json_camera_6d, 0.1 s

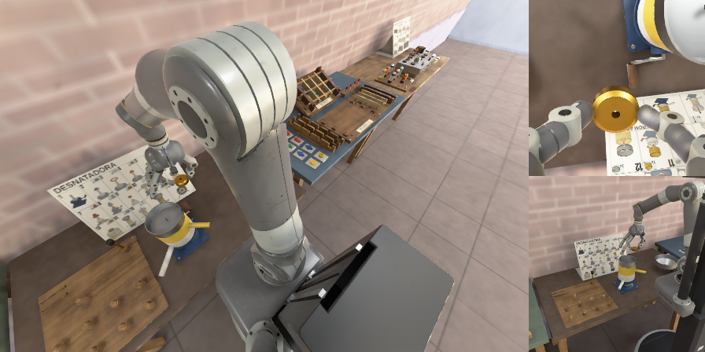R -321 7 667, -4 61 79, -85 40 -35, 43, tips 0 -36 176, 30 100 174, 0 31 178, -30 100 174. Base. Camera 793, 0 -59 -80
{"arm": {"position": [-0.321, 0.007, 0.667], "rotation": [0.526, 0.689, -0.499, -0.849, 0.397, -0.347], "gripper": 0.043, "thumb": [0.000, -0.036, 0.176], "index": [0.030, 0.100, 0.174], "middle": [0.000, 0.031, 0.178], "ring": [-0.030, 0.100, 0.174]}, "base": [0.000, 0.000, 0.000]}

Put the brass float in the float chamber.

{"arm": {"position": [-0.330, 0.045, 0.628], "rotation": [0.523, 0.686, -0.506, -0.851, 0.397, -0.343], "gripper": 0.028, "thumb": [0.000, -0.030, 0.175], "index": [0.030, 0.101, 0.174], "middle": [0.000, 0.023, 0.176], "ring": [-0.030, 0.100, 0.173]}, "base": [0.000, 0.000, 0.000]}
